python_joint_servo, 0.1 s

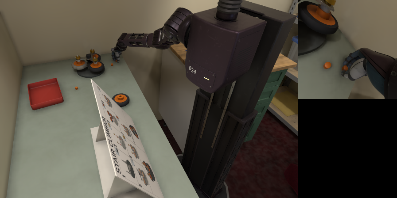R joints -38 43 58 53 35 -44 34, 31 -731 12, 0 0 -100, -3 -100 0, 14, tips 12 26 104, 21 53 105, 5 53 104, -8 36 47, -18 35 43. Torso joints 753. Base. Camera 629 371 746, -47 -60 -65, -80 61 2
arm.servo_j([-0.656, 0.752, 1.015, 0.931, 0.619, -0.761, 0.591])
arm.gripper.move(0.014)
arm.move_thumb(0.012, 0.026, 0.104)
arm.move_index(0.021, 0.053, 0.105)
arm.move_middle(0.005, 0.053, 0.104)
arm.move_ring(-0.008, 0.036, 0.047)
arm.move_little(-0.018, 0.035, 0.043)
torso.move(0.753)
base.move(0.000, 0.000, 0.000)

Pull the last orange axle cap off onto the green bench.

arm.servo_j([-0.688, 0.744, 1.040, 0.987, 0.618, -0.797, 0.610])
arm.gripper.move(0.024)
arm.move_thumb(0.013, 0.021, 0.104)
arm.move_index(0.020, 0.058, 0.105)
arm.move_middle(0.005, 0.057, 0.104)
arm.move_ring(-0.008, 0.034, 0.052)
arm.move_little(-0.018, 0.034, 0.047)
